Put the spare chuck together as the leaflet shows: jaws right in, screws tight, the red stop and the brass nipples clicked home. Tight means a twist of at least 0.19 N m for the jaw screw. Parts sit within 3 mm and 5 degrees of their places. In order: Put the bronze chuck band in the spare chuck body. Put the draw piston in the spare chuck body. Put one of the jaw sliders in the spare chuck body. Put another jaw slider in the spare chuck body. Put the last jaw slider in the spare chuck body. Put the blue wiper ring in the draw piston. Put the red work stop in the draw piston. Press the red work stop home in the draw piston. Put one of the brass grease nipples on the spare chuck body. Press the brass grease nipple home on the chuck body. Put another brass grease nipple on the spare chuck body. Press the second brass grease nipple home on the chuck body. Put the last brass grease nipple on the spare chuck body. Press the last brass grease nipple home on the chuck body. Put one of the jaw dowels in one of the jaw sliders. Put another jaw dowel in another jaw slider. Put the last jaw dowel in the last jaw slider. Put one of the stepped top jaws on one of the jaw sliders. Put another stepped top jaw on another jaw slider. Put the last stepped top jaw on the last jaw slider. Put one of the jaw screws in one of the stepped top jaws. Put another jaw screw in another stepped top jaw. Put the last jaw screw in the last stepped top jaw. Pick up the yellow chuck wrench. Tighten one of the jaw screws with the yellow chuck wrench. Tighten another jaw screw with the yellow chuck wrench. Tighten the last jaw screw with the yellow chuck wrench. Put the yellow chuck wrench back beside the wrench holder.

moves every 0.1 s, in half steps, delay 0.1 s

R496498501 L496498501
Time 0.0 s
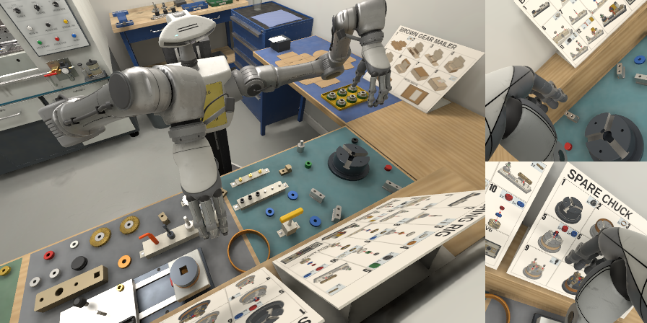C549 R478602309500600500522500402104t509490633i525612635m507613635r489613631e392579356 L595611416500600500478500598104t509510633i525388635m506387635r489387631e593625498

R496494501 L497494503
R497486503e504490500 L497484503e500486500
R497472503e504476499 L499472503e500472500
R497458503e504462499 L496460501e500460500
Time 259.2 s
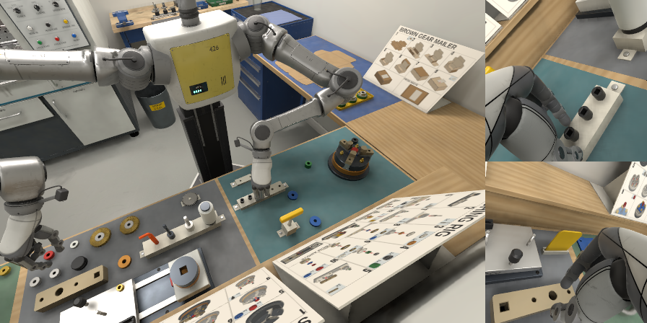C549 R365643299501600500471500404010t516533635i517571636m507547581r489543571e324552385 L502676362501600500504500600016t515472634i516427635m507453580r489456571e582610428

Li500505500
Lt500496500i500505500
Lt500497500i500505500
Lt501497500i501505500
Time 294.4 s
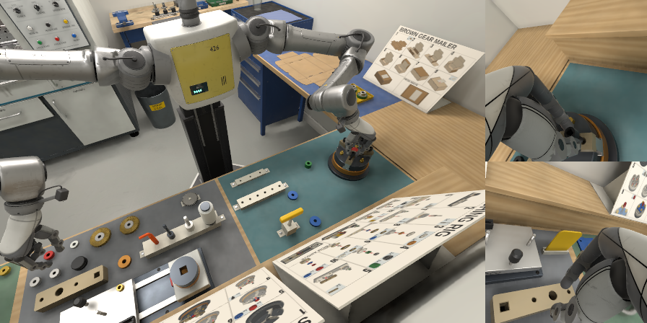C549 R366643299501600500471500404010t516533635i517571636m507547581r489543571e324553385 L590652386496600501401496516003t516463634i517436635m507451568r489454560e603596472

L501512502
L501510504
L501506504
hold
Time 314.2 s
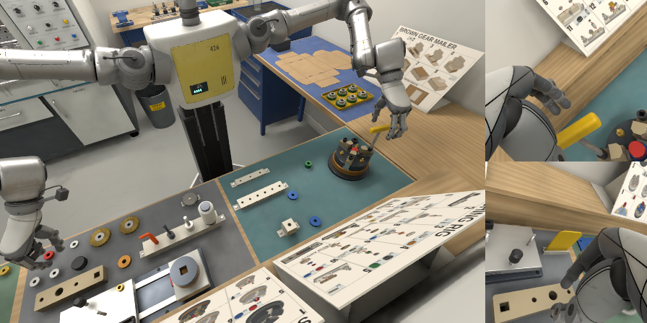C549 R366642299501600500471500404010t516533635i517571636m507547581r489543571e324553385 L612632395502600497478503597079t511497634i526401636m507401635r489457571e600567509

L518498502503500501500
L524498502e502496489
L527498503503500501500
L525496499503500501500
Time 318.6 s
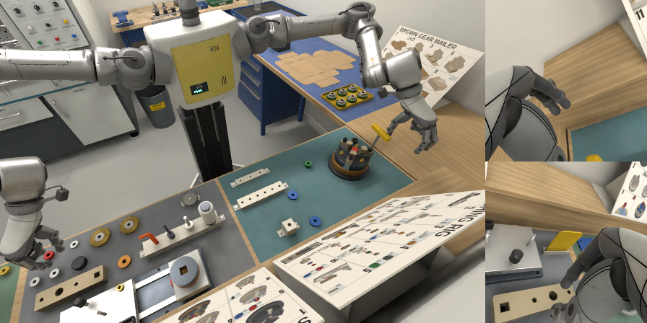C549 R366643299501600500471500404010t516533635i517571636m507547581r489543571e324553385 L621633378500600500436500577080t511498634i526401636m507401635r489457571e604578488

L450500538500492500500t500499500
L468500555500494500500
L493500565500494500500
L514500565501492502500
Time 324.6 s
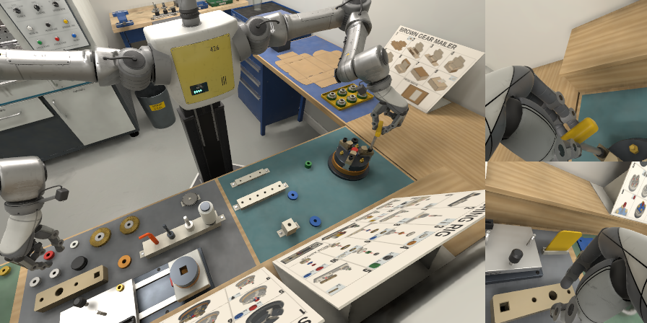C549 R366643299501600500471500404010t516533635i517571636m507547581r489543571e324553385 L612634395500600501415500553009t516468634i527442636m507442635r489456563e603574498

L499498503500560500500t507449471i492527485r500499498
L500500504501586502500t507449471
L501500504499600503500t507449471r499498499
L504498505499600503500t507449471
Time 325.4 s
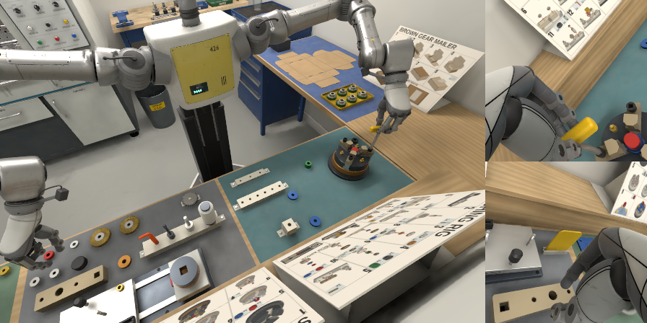C549 R365643299501600500471500404010t516533635i517571636m507547581r489543571e324553385 L612634395501600501502499600009t516468634i526442636m507443635r488453560e600567506

L499498503501554502500t507449471
L499498503500542500500t507449471
L499498503500530500500t507449471i493528485m498523485e506508476
L501498504500518500500t507449471
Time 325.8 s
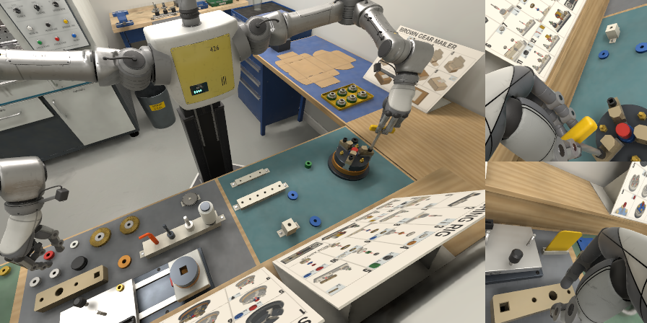C549 R366643299501600500471500404010t516533635i517571636m507547581r489543571e324553385 L612634395501600500538500592009t516468634i526441636m506443635r488453560e602569501

Lt507449471i493529484
Lt507450471
Lt507450471
Lt507450472
L501498504502488499500t507450472
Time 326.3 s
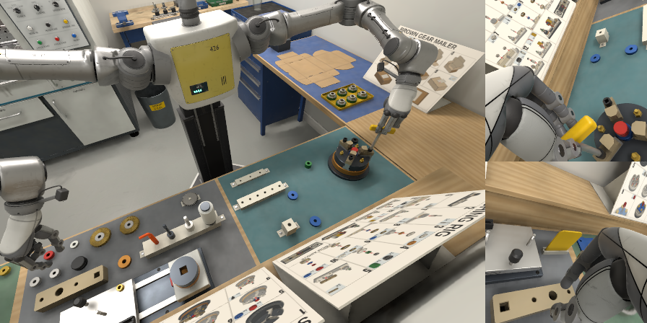C549 R366643299501600500471500404010t516533635i517571636m507547581r489543571e324553385 L612634395501600500545500590009t516467634i525441636m507443635r488453560e602569500

L501498504502474499500t507450472
L500498504500478500500t507450471
L500496504500488500500t507450471
L501490502t507450472
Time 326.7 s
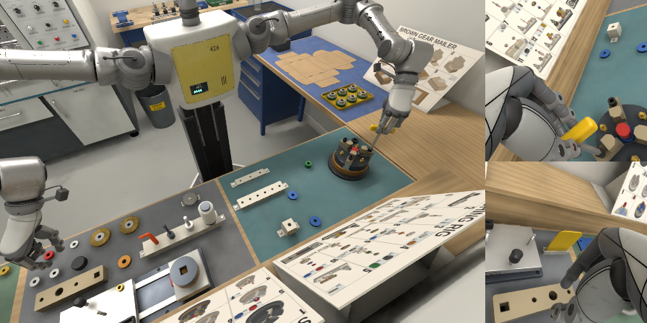C549 R366643299501600500471500404010t516533635i517571636m507547581r489543571e324553385 L612634395500600500533500594009t516468634i526441636m507443635r488453560e602568502

L500484500t507450472
L499478503t507450472
L497474503t506449471
L485472510499504498500t506450472
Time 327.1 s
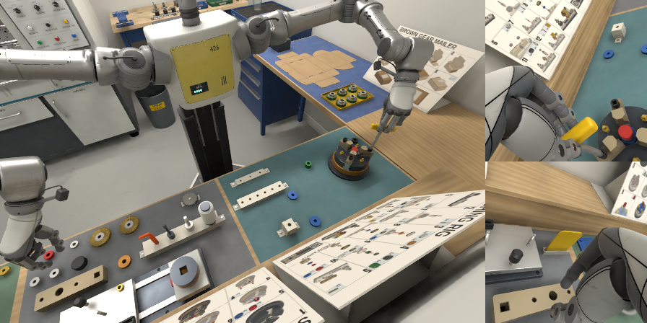C549 R366643299501600500471500404010t516533635i517571636m507547581r489543571e324553385 L612631395500600501531499595009t516468634i526441636m507443635r488453560e601567502

L469472520501510497500t506450472
L447480535502518495500t506450472
L428488547504522494500t506450472
L422496549504522494500t506450472
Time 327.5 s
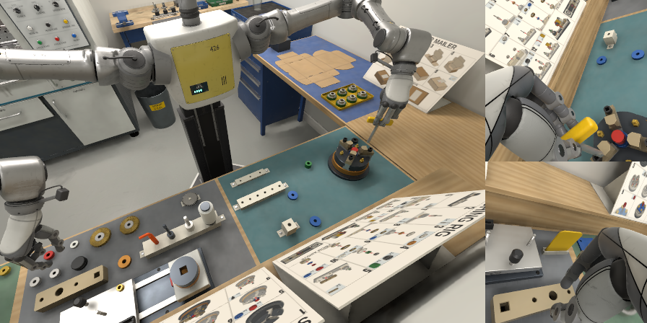C549 R366642299501600500471500404010t516533635i517571636m507547581r489543571e324553385 L606626399503600501538498593009t516468634i526441636m507443635r488453560e600564506

L427502545504522494500t506450472
L446506533503516497500t506450472
L467508521502510499500t506450472
L485506512t506450472
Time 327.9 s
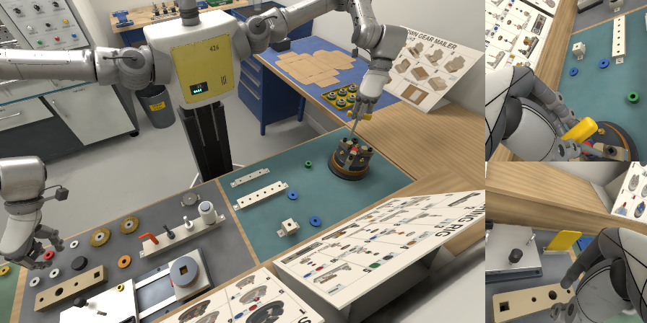C549 R365642299501600500471500404010t516533635i517571636m507547581r489543571e324553385 L592627407508600502550494586009t516468634i526441636m507443635r488453560e597560513

L496502506500502500500t506450472
Lt506450472
Lt506450472
Lt506450472
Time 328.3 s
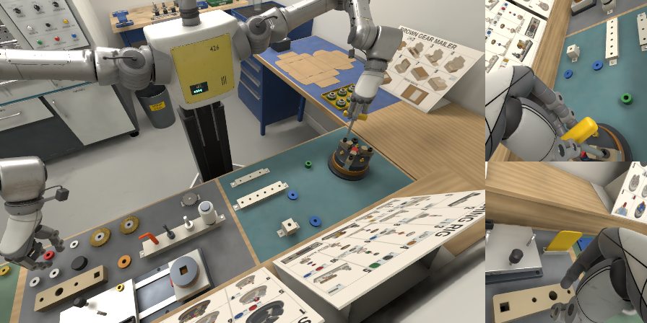C549 R366642299501600500471500404010t516533635i517571636m507547581r489543571e324553385 L590627409508600503552494585009t516468634i526441636m507443635r488453560e597559513

L499502503498502501500t506450472
L499506503t506450472
L499508503497504503500t506450472
L499506503497504503500t506450472
Lt506450472
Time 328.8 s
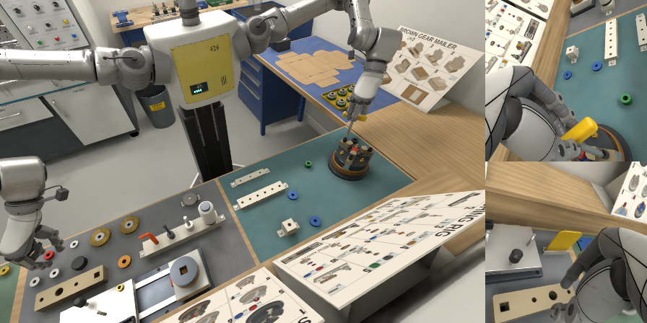C549 R366642299501600500471500404010t516533635i517571636m507547581r489543571e324553385 L590629409507600501553495584009t516468634i526441636m507443635r488453560e597560513

Lt506450472
Lt506450472
Lt506450472
Lt506450472
L501502502497500499500t506450472
L501504502t506450472
L499506503t506450472
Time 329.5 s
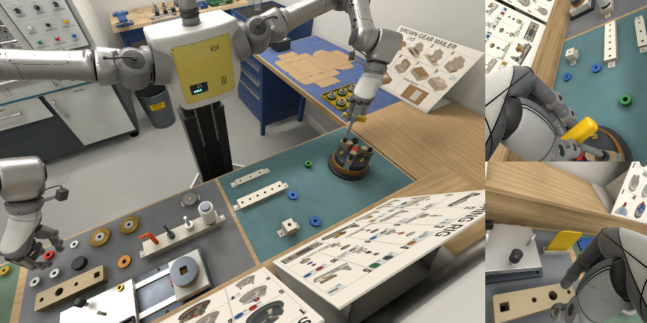C549 R366642299501600500471500404010t516533635i517571636m507547581r489543571e324553385 L590629408506600500554497584009t516468634i526441636m507443635r488453560e597560514

L499508503t505450472m498523485
L499512503t505450472
L499512503t505450472
L499506503t505450472
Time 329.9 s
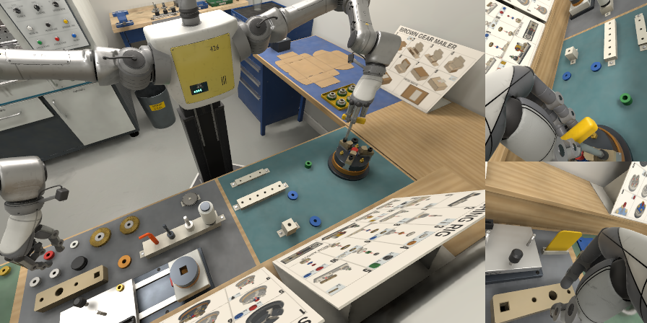C549 R366642299501600500471500404010t516533635i517571636m507547581r489543571e324553385 L590631408507600500554497584009t516468634i526441636m507443635r488453560e597560513

Lt505450472
L501500502t505450472
L501500502t505450472
Lt503457480i494523488m499519489
Lt501483495i498509496m500508496
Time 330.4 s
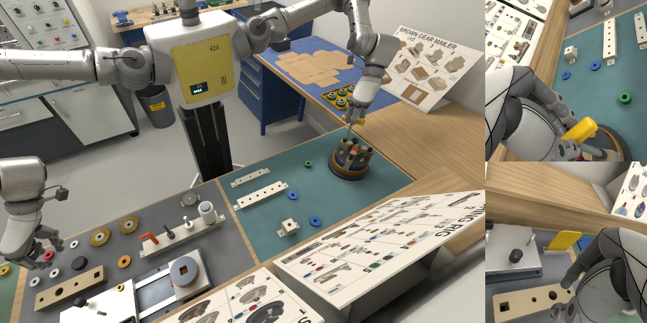C549 R366642299501600500471500404010t516533635i517571636m507547581r489543571e324553385 L590632408507600499554497584009t516468634i526441636m506443635r488453560e597561513

Lt500501500i499500500m501500500
Li499499500m500499500
Li500499500
Lt500499500i500499500m499499500
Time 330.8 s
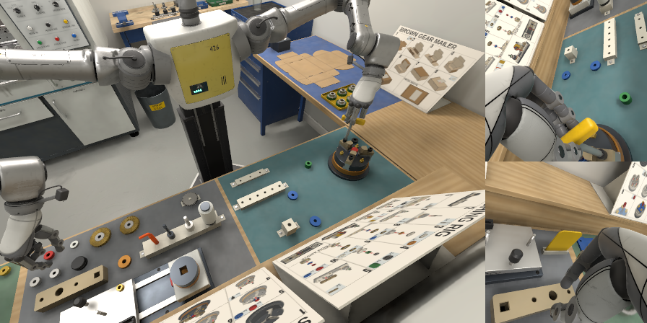C549 R366643299501600500471500404010t516533635i517571636m507547581r489543571e324553385 L590632408507600499554497584013t515470634i526441636m507442636r488453560e597561513

Lt500501500i500497500m500498500
Lt500503499i500492499m500492499r500501503
Lt499505499i500489499m500487499r500501505
L499500503t499506500i500488500m500487500r500501506
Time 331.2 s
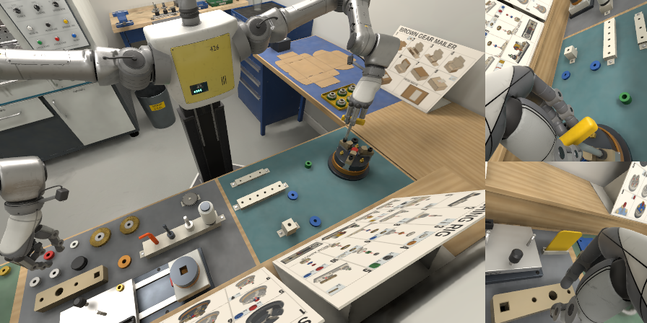C549 R366643299501600500471500404010t516533635i517571636m507547581r489543571e324553385 L590633408507600499554497584021t515472634i526434635m506436635r488454562e597561513

Lt499507501i500489501m500488501r501501506
Lt499508500i500490500m500490500r501501505
Lt499509500i500490500m500490500r500502504
Lt498510500i500490500m500490500r500501502
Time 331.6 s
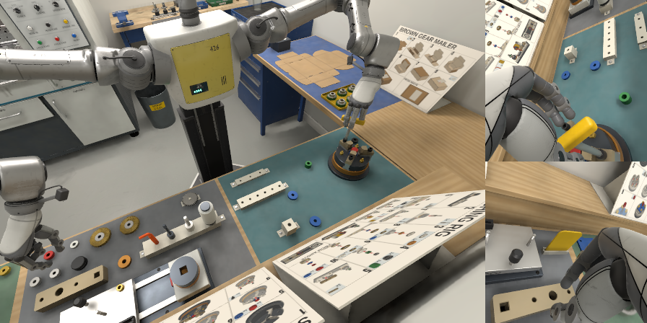C549 R366642299501600500471500404010t516533635i517571636m507547581r489543571e324553385 L590633408507600499554497584045t513481634i526420635m506420635r489455570e597561513

Lt498510500i500489500m500489500
Lt498511500i500489500m500489500
Lt498509500i500490500m500490500
Lt499505500
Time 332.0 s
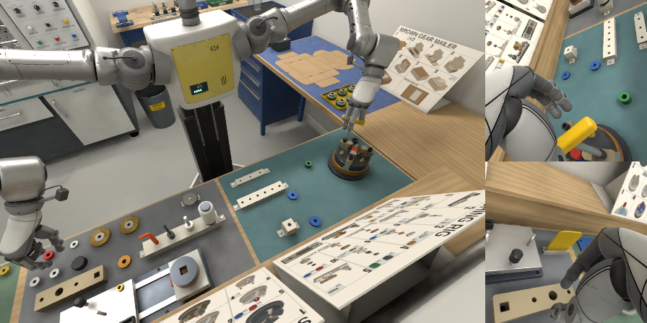C549 R366642299501600500471500404010t516533635i517571636m507547581r489543571e324553385 L590633408507600499554497584073t511495634i526405636m506406635r489456571e597561513

Lt500501500
Lt500499500
L501498502
L504498500
L509498496501500502500
L518498491500500504500
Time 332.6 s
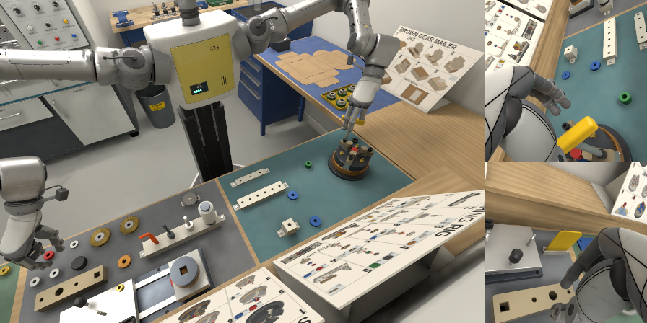C549 R366642299501600500471500404010t516533635i517571636m507547581r489543571e324553385 L590633408507600499554497584080t511497634i526401636m506401635r489456571e597561513

L524496484500500506500
L528498483501500508500
L528498483501500508500
L513498478e510510470
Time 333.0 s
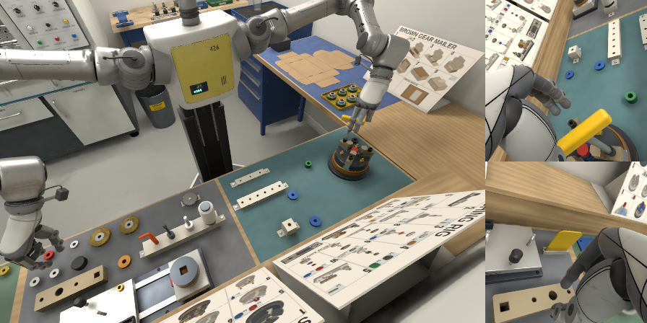C549 R366642299501600500471500404010t516533635i517571636m507547581r489543571e324553385 L595632405502600500554499584080t511497634i526401636m506401635r489456571e599563510

L497498471500498500500
L478498464499496498500
L464498462500494500500
L449498468500494500500
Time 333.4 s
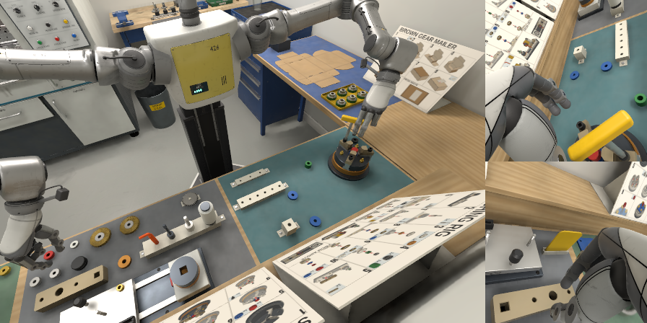C549 R366642299501600500471500404010t516533635i517571636m507547581r489543571e324553385 L595632399500600500553500585080t511497634i526401636m506401635r489456571e601566504

L440500482500492500500
L436500505497492499500t500499500
L442500528498492501500
L460498547498494501500t500498500
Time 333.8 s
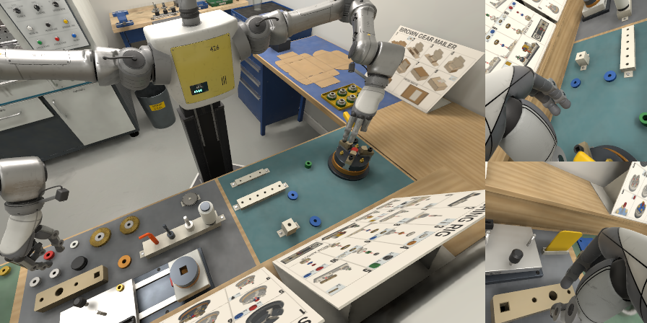C549 R366643299501600500471500404010t516533635i517571636m507547581r489543571e324553385 L584633395501600501549499587080t511498634i526401636m506401635r489456571e601566502

L483498558500494500500
L511500556500492500500
L535500547500492500500
L553500527501492502500t500501500
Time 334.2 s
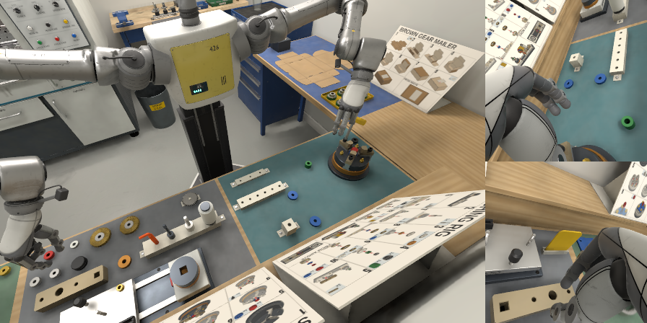C549 R365642299501600500471500404010t516533635i517571636m507547581r489543571e324553385 L580632405501600500545499590078t511495634i526401636m506401635r489456571e598561512

L562500506501494502500t500502500
L558500478500494500500
L548500458500492500500t500502499
L529498442500492500500
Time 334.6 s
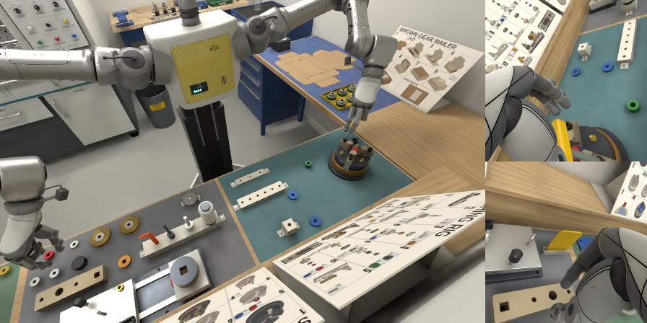C549 R366642299501600500471500404010t516533635i517571636m507547581r489543571e324553385 L591633406500600500540500592079t511496634i526401636m506401635r489456571e597561513

L508498437499492498500
L482498441499494498500
L461500453499494498500e511514457
L445498474499492498500t500499501e506506476
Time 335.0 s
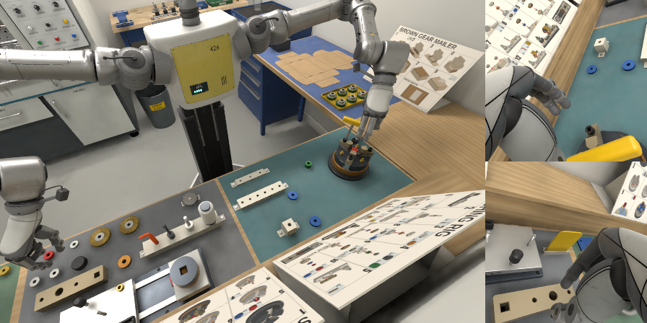C549 R366642299501600500471500404010t516533635i517571636m507547581r489543571e324553385 L594633394500600501535499594080t511498633i526401636m506401635r489456571e601567503

L438498496499492498500
L445498523498492501500t500498501
L456500542498494501500
L477500558498494501500
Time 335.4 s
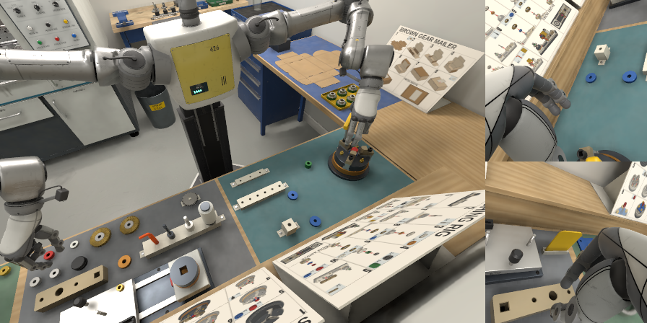C549 R366643299501600500471500404010t516533635i517571636m507547581r489543571e324553385 L584633391501600501531499595080t511498634i526401636m506401635r489456571e601567501

L501500564500494500500
L527500558500492500500
L548500546500492500500
L561500524501492502500t500501499
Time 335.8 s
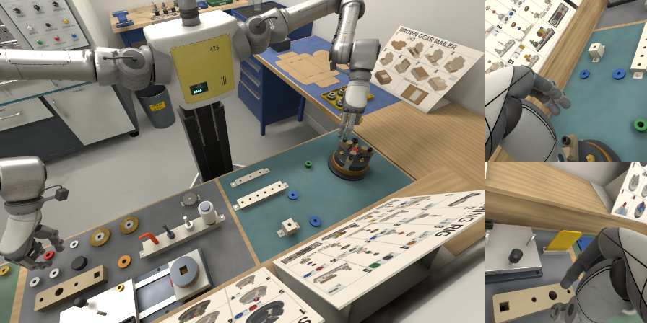C549 R365642299501600500471500404010t516533635i517571636m507547581r489543571e324553385 L581633403501600500525500597078t511496634i526401636m506401635r489456571e597561512

L566500500501492502500
L558500473500494500500
L545498455500494500500t500502500
L521498443501494497500
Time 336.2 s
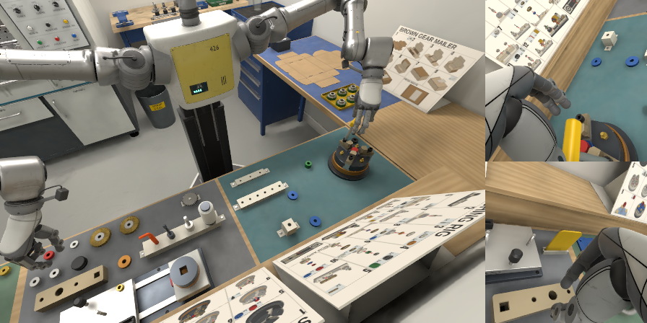C549 R366642299501600500471500404010t516533635i517571636m507547581r489543571e324553385 L594633404500600500520500598079t511496633i526401636m506401635r489456571e597561513

L498498439499492498500
L473498446499492498500
L455498461499492498500e511516462
L443498485499494498500t500498500
